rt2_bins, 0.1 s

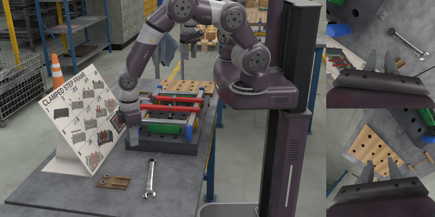R 233 -384 180, 0 0 -100, 75 67 0, 42. L 462 270 69, -1 -1 -100, -39 92 -1, 26. Base. Camera 316 1304 643, 3 -91 -40, -100 -2 -3

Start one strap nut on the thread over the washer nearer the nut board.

0 128 128 128 128 128 128 142 138 143 123 128 129 142 186 128 128 128
